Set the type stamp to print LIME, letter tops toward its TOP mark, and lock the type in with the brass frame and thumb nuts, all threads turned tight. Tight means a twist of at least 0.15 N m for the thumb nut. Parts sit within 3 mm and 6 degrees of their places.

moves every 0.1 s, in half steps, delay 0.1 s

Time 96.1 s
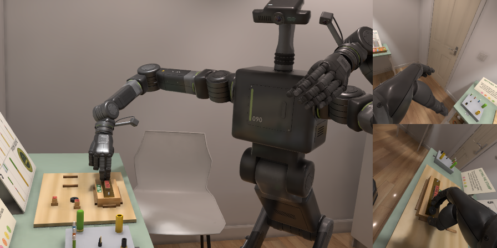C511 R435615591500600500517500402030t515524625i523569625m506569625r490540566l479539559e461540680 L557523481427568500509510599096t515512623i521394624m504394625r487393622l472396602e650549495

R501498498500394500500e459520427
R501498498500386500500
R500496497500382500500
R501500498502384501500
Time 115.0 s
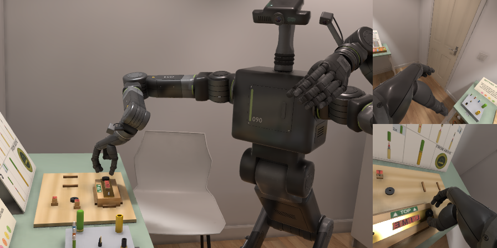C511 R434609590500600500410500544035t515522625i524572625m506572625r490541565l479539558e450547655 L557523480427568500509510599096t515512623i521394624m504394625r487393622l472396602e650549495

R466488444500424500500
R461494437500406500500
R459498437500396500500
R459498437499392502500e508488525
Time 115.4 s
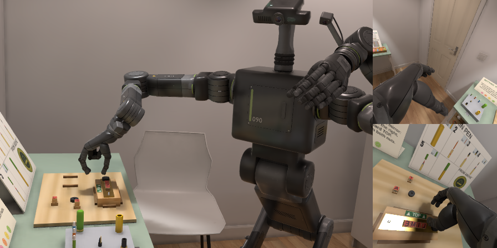C511 R428607578501600501400501494035t515521625i524572625m506572625r490541566l478539559e450545657 L557523480427568500509510599096t515512623i521394624m504394625r487393622l472396602e650549495

R460500438497392500500e504488514
R461504437497400500500
R463514441497408500500
R471526453496428502500
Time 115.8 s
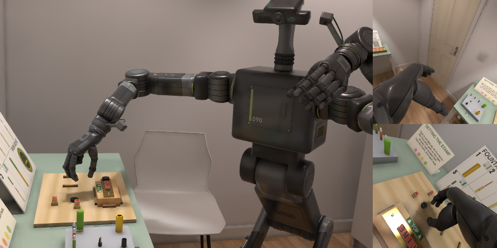C511 R420609566501600502427502432035t515521625i524572625m506572625r490541566l478539559e451544660 L557523480427568500509510599096t515512623i521394624m504394625r487393622l472396602e650549495

R480538471496446502500
R493544486497470500500
R498536496
R503520500
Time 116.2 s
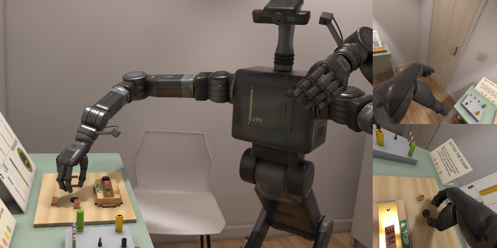C511 R417616561500600500452500412035t515521625i524572625m506572625r490541566l478539559e450546655 L557523480427568500509510599096t515512623i521394624m504394625r487393622l472396602e650549495

hold
hold
R502514501
R502528501
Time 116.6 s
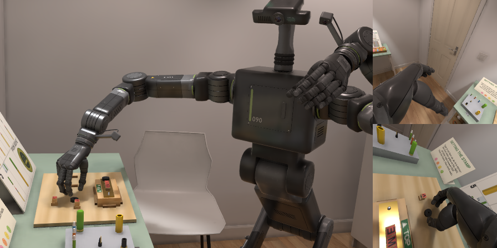C511 R417618561500600500452500412035t515521625i524572625m506572625r490541566l478539559e450547654 L557523480427568500509510599096t515512623i521394624m504394625r487393622l472396602e650549495

R503532500
R501522498
R501512498
R502508501t500504500i500497500m500498500
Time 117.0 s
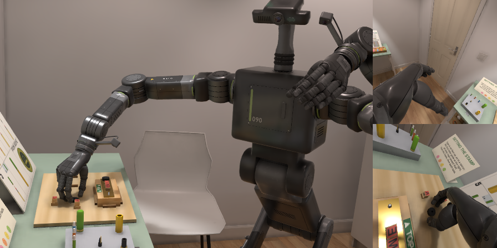C511 R417623561500600500452500412035t515521625i524572625m506572625r490541566l478539559e450548653 L557523480427568500509510599096t515512623i521394624m504394625r487393622l472396602e650549495

Rt500506500i500495500m500495500
Ri500495500
Rt500507499i500495500m500495500
Rt500507499i500495500m500495500
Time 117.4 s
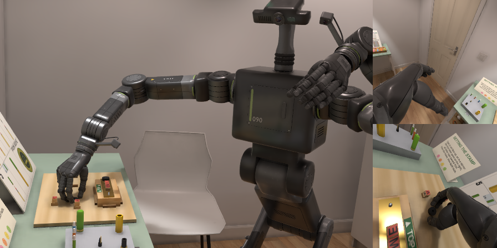C511 R417624561500600500452500412029t515523625i524567625m506568625r490541566l478539559e450549653 L557523480427568500509510599096t515512623i521394624m504394625r487393622l472396602e650549495

Rt500507499i500495500m500495500
Rt500505500i500494500m500495500
Rt500506500i500494500m500495500
Rt500501500i500496500m500495500
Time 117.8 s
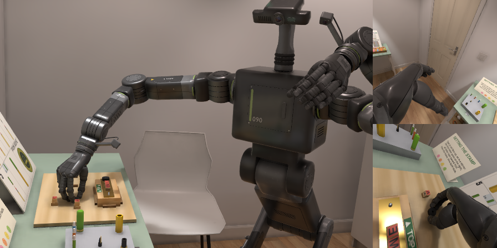C511 R417624561500600500452500412020t515527625i524561626m506562625r490541566l478539559e450549653 L557523480427568500509510599096t515512623i521394624m504394625r487393622l472396602e650549495

R500502500t500506498i499498499m500499499
Rt501511497i499497498m500498498r500500498l501500498
Rt501512497r500500497
Rt501512497i499496499m500497499l501501497
R500500500r500500497
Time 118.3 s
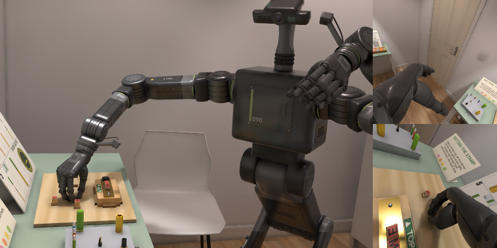C511 R417624561500600500452500412018t515527625i524560625m506561625r490541564l479539558e450549653 L557523480427568500509510599096t515512623i521394624m504394625r487393622l472396602e650549495

R500498500r500500497l500500498
R500494500m500496499r500500497l500500498
R500486500500498500500
R500472500500496500500i499495498r500501497l500501498
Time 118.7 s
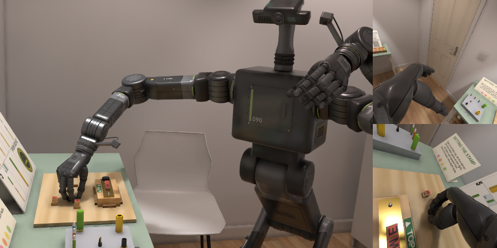C511 R417624561500600500452500412018t515528624i524560626m506561625r490541560l479540555e450549653 L557523480427568500509510599096t515512623i521394624m504394625r487393622l472396602e650549495

R503458500500492500500
R506452499500472500500
R510450500500448500500t501510498m499495498r499501498l500501498
R517458501500430500500
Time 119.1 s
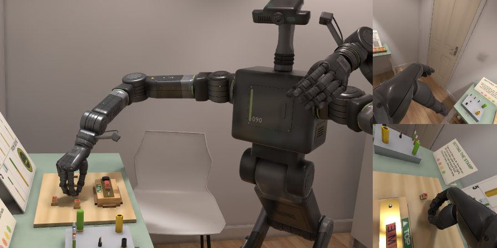C511 R417617561500600500459500409017t515528624i524560625m507561626r490541558l479541553e450547654 L557523480427568500509510599096t515512623i521394624m504394625r487393622l472396602e650549495

R524464499500422500500e496496486
R534472497500414500500e495502475
R539478496500402500500e493508461
R547488497500392500500e492516444
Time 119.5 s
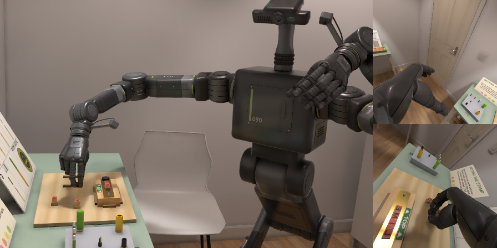C511 R421610561500600501507501400017t515528624i524560625m506561625r490542556l478542551e449546653 L557523480427568500509510599096t515512623i521394624m504394625r487393622l472396602e650549495

R548494495500388500500e492516428
R548498495500388500500e492514416
R551498495500388500500e496510408
R552500496501392498500e502506413
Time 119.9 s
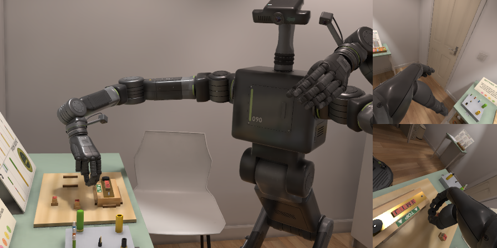C511 R430609560500600500571500429017t515528624i524560625m506561625r490542556l478542551e448549640 L557523480427568500509510599096t515512623i521394624m504394625r487393622l472396602e650549495

R552498496501396498500
R551500498502408501500
R545500499502428501500
R536508501502452501500
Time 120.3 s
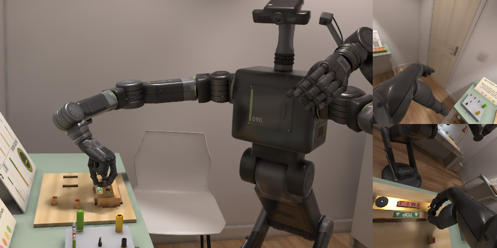C511 R440609559501600499599499489017t515528624i524560625m506561625r490542556l478542551e448550625 L557523480427568500509510599096t515512623i521394624m504394625r487393622l472396602e650549495

R519520502
R506524502502492501500
hold
hold
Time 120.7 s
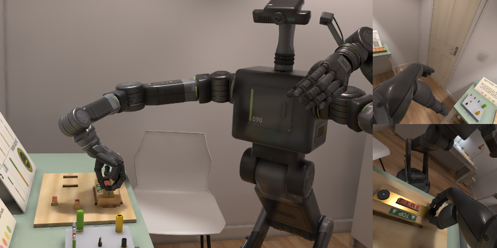C511 R444612559500600500599500511017t515528624i524560625m506561625r490542556l478542551e449552621 L557523480427568500509510599096t515512623i521394624m504394625r487393622l472396602e650549495

R502498501
hold
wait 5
R502498504497500497500
R502498504495500496500
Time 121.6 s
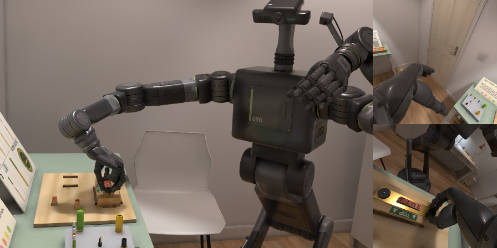C511 R444613559500600500599500511017t515528624i524560625m506561625r490542556l478542551e449552621 L557523480427568500509510599096t515512623i521394624m504394625r487393622l472396602e650549495

R502500504
R502502501
R502504501
R502504501
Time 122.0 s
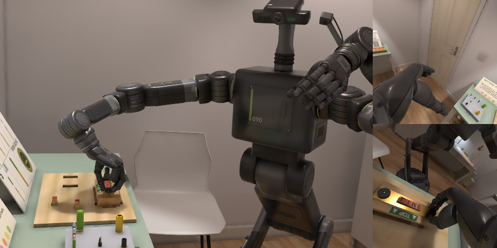C511 R444613559502600498599499511017t515528624i524560625m506561625r490542556l478542551e449553622 L557523480427568500509510599096t515512623i521394624m504394625r487393622l472396602e650549495

R502506501
R502506501
R502504501t500510498r500501499
R500502503
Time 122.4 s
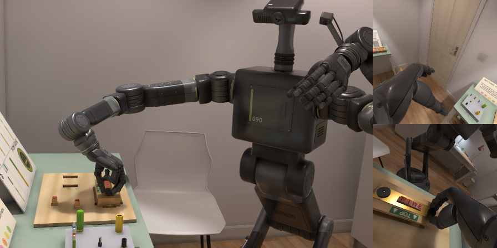C511 R444615559502600498599499511017t515528624i524560625m506561625r490542556l478542551e449553622 L557523480427568500509510599096t515512623i521394624m504394625r487393622l472396602e650549495

hold
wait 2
R500498500502516501500t500511497m500494497
R498498499503534503500t500513496i499493498m500493496e495494519
R498498499503566503500t501514496m500493497
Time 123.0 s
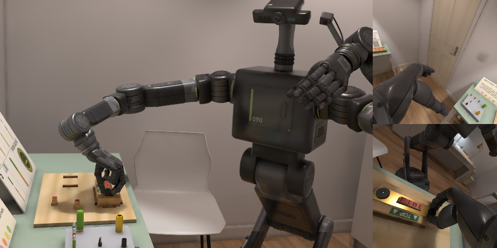C511 R444615559501600499600499505017t514529624i524560625m506561625r490543556l478542551e449553622 L557523480427568500509510599096t515512623i521394624m504394625r487393622l472396602e650549495

R498498499502592501500
R500498500500612500500m500492497e497490607
R499498502500618500500
R499498502499618502500
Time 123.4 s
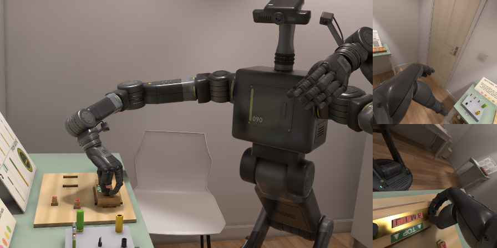C511 R444615559500600501585501448017t514529624i524561626m506562625r490543556l478542551e448552636 L557523480427568500509510599096t515512623i521394624m504394625r487393622l472396602e650549495

R499498502497614500500
R499498502497602500500
R499498502498590499500
R499498502500580500500
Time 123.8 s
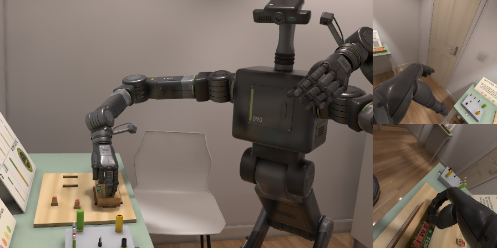C511 R444615559500600501530501405017t514529624i524561626m506562625r490543556l478542551e450549653 L557523480427568500509510599096t515512623i521394624m504394625r487393622l472396602e650549495

R500498503500576500500
R500498503499572502500
R500498503499572502500
R502500501500578500500
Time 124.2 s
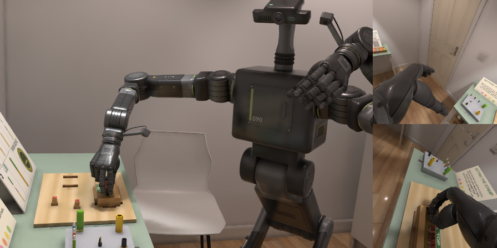C511 R444615559500600500481500402017t514529624i524561626m506562625r490543556l478542551e451547658 L557523480427568500509510599096t515512623i521394624m504394625r487393622l472396602e650549495

R502498501500584500500
R502498501500592500500t502512497i498492497e491514464
R502498501502602501500
R502498501502610501500
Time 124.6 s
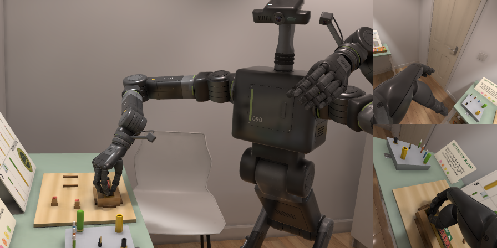C511 R444615559501600500431500427017t514529624i524560625m506562625r490543556l478542551e450549656 L557523480427568500509510599096t515512623i521394624m504394625r487393622l472396602e650549495

R502498501502614501500
R502498501500616500500e494530397
R502498501501616498500
R502498501503616500500
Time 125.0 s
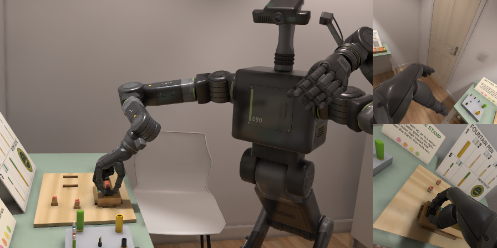C511 R444615559500600499400500494017t514528624i524560625m506561625r490543556l478542551e449555640 L557523480427568500509510599096t515512623i521394624m504394625r487393622l472396602e650549495

R502498501503616500500e510516400
R504498501503604500500t501509498i499495499m500495498e509488411
R503496500501566498500t500502500i500499500m500499500e503474443
R503498500501530498500t500499500i500501500m500501500
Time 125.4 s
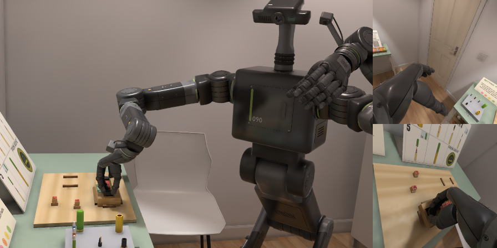C511 R444615559500600499417500556017t514528624i523560625m506561625r490543556l478542551e450557622 L557523480427568500509510599096t515512623i521394624m504394625r487393622l472396602e650549495

R502498501501506498500t501498500i500501500m500501500e499486489
R503498503501486498500t501498500i500502500m500501500e496482505
R502498501500446500500t501498500i500503500m500502500
R502500501500408500500t500496500i500507500m500506500r500499502l500499501
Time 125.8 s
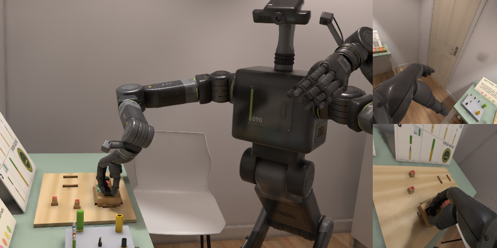C511 R444615559500600500423500564021t514526625i524562626m506563626r490543556l478542551e450554618 L557523480427568500509510599096t515512623i521394624m504394625r487393622l472396602e650549495

R502498501500386500500t501498500m500507500r500498506l501498505
R500498503498384499500m500504500r500499504l500499503
R500498503498382499500r500498504l501498503
R500498503500382500500t500501500r500498503l501498503
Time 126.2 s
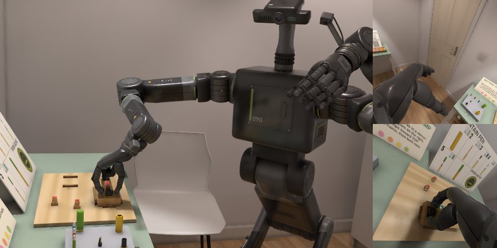C511 R444615559500600500400500493031t515524625i524569626m506570626r490541560l478540555e448550633 L557523480427568500509510599096t515512623i521394624m504394625r487393622l472396602e650549495

R503498503500382500500r500498503
R502498501498386499500r500500502e513474588
R500498503498394499500r500500502l500500501
R499496502498404499500l500500501e508472543
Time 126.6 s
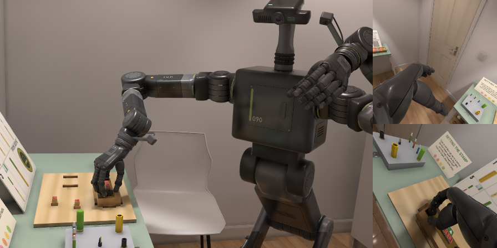C511 R444615559500600501433501426030t515524625i524569626m506570626r490539564l479538558e449546651 L557523480427568500509510599096t515512623i521394624m504394625r487393622l472396602e650549495

R499498502498414499500r500501502e505474522
R498496499497424497500l500501501
R498496499498432499500
R497498500497434500500
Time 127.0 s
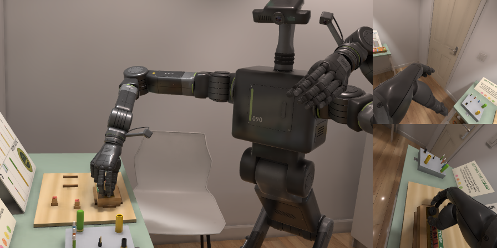C511 R444615559500600501483501401030t515524625i524569626m506570626r490540566l479539559e450541657 L557523480427568500509510599096t515512623i521394624m504394625r487393622l472396602e650549495

R498498499499432502500l500500501
R500498500500430500500
R503498500500426500500e491508461
R503498500498416499500
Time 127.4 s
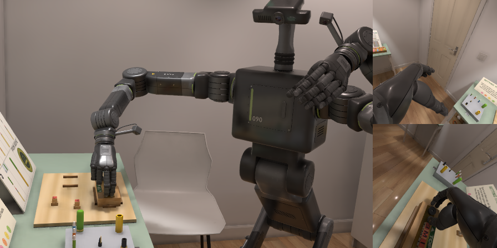C511 R444615559500600501527501404030t515524625i524569626m506570626r490540566l478539560e449542654 L557523480427568500509510599096t515512623i521394624m504394625r487393622l472396602e650549495

R500496500498402499500
R503496500498390499500
R503498500500386500500e493514398
R503498500500382500500
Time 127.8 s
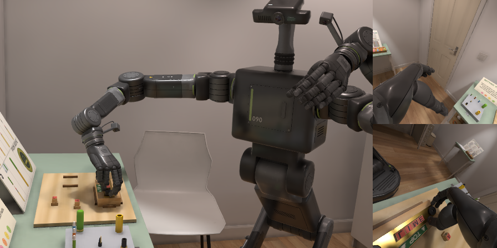C511 R444615559500600500580500440030t515524625i524569626m506570626r490540566l478539560e448545642 L557523480427568500509510599096t515512623i521394624m504394625r487393622l472396602e650549495

R500498500502382501500
R502498501502382501500e512502385
R502500501502380501500
R500498503502384501500
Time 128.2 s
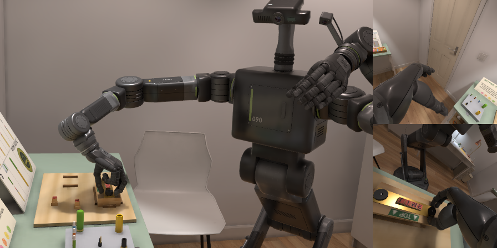C511 R444615559501600499599499514030t515524625i524569626m506570626r490540566l478539560e449547621 L557523480427568500509510599096t515512623i521394624m504394625r487393622l472396602e650549495

R500498503500384503500t500502500i500498500m500498500e519492427
R500498503502412504500t500506500i500494500m500494500
R499496502502450504500i500494500
Rt500506500i500494500m500494500
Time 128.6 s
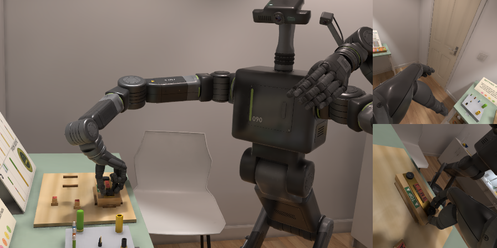C511 R444615559501600499569500572023t515528625i524565626m506566626r490540566l478539560e452546608 L557523480427568500509510599096t515512623i521394624m504394625r487393622l472396602e650549495

R499498502502496501500t500500499i500498500m500494500
Rt500502499i500497499m500499499
Rt501507498i499495498m500497498r500500499l501500499
Rt501512497i499493498m500496498r500500497l501500497
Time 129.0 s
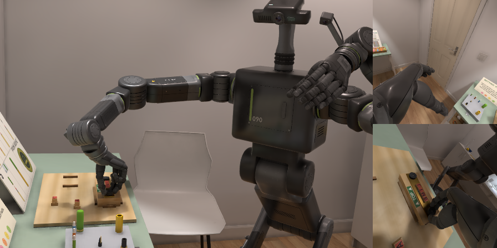C511 R444615559500600500567500575020t515529624i524563626m507563626r490540566l478539560e453546606 L557523480427568500509510599096t515512623i521394624m504394625r487393622l472396602e650549495

R500498503500514500500t501513497m500495498
R500498503499552502500i499493498m499494498r500500497l501500497
R500498503499592502500r500500497l501500497e485506547
R500498503498614499500t502513497r500500497
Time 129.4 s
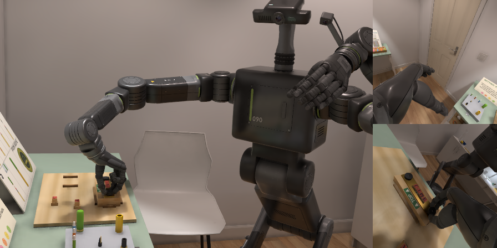C511 R444615559499600500580500560017t514530624i524563626m506563625r490540562l479539556e452546608 L557523480427568500509510599096t515512623i521394624m504394625r487393622l472396602e650549495

R500498503498618499500t503514496i498493498r500500497l500500498
R500498503498616499500r500501497l500500498e482500600
R502498501500618500500l500501498
R502498501500618500500i499492498r500501498
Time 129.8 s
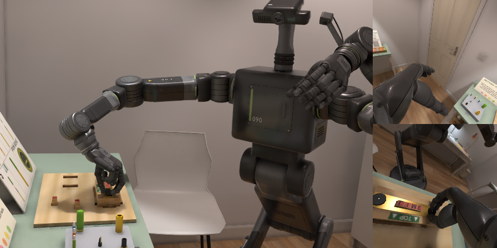C511 R444615559500600500599500487017t515530624i524563626m506562625r490540559l479539553e448547623 L557523480427568500509510599096t515512623i521394624m504394625r487393622l472396602e650549495

R502498501497618500500e502486616
R502498501497618500500r499501498l500501499
R502498501497612500500e512472593
R502498501499598502500
